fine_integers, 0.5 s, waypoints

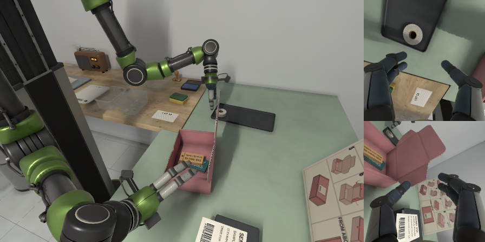R 501 -209 203, 58 82 -5, 35 -19 92, 55, tips 0 -37 146, 12 36 147, -12 35 147. L 517 316 102, 9 5 -99, 8 -100 -5, 69, tips 0 44 145, 12 -43 146, -12 -43 146. Base. Camera 580 -496 588, -21 78 -59, 97 23 -4
50054,-20949,20336,10710,19017,20604,5539,0,-3708,14593,1152,3553,14678,-1152,3529,14702,51708,31647,10211,-30853,-1174,-1388,6944,0,4376,14510,1152,-4261,14642,-1151,-4295,14638,0,0,0

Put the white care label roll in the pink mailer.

50065,-20878,20345,10600,19102,20587,5545,0,-3765,14604,1151,3569,14676,-1151,3547,14701,56121,36094,6754,-31436,-615,-47,6992,0,4401,14511,1151,-4295,14644,-1152,-4329,14639,35,7,3
